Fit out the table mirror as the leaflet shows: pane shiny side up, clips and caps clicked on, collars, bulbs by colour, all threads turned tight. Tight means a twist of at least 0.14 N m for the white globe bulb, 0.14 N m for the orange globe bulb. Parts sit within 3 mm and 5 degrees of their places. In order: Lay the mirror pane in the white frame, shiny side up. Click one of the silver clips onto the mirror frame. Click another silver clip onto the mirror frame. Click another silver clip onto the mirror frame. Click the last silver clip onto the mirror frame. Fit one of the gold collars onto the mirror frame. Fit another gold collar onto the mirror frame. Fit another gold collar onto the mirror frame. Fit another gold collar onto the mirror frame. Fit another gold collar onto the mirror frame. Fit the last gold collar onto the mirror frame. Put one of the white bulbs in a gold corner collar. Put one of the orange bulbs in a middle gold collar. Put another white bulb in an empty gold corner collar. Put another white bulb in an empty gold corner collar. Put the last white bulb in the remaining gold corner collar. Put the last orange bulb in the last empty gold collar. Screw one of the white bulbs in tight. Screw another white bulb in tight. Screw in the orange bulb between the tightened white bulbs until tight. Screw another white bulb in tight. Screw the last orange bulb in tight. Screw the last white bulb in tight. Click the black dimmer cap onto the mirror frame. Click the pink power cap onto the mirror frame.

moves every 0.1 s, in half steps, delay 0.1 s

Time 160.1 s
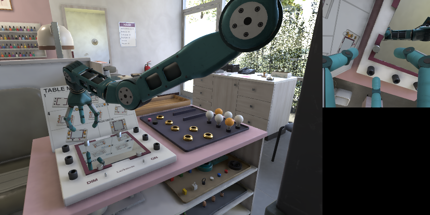C517 R415576435500600500544500410076t500454652i540523652m460523652e479531388

Rt500483503i516509503m484509503
Rt500471502i526515502m474515502
Rt500469498i527516498m473516498
Rt500480497i519511497m481511497
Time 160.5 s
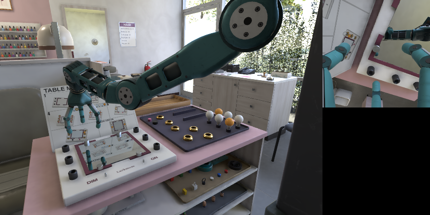C517 R415576435500600500544500410121t500431655i559534656m441534656e479531388

Rt500489497
Rt500496499
hold
Rt500500501
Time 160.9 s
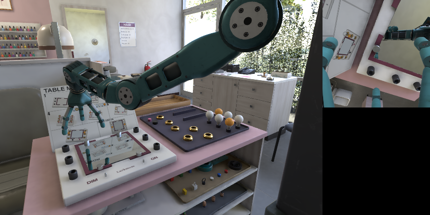C517 R415576435500600500544500410148t500415652i573542653m427542653e479531388

R505502503500502500500t500510501i497498500m503498500
R523504512500504500500t500513500i492495500m508495500
R544506519500506500500i490494500m510494500
R566508530500508500500t500507499i491495499m509495499
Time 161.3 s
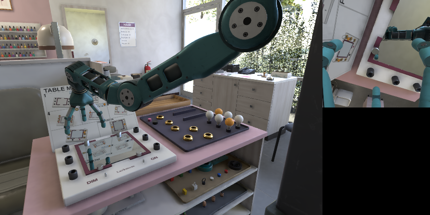C517 R417576436500600500542500409136t500426653i567539653m433539653e480532389

R576508536500510500500t500505499i491495499m509495499
R584510538498512499500t500505500i490494500m509495500
R584512538498512499500t500505500i489494500m510494500
R584512538501512498500t500507500i489494500m510494500
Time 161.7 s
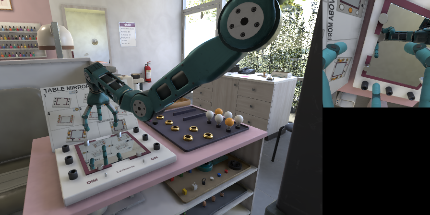C517 R435578444500600500535500406111t500433652i554531652m446531653e492544392

R583510537501512498500t500508500i490494500m510494500
R584510538499512497500t500508500i490494500m510494500
R583510540498512499500t500508500i495497500m504498500
R583512540500512500500t500508500i496497500m504498500
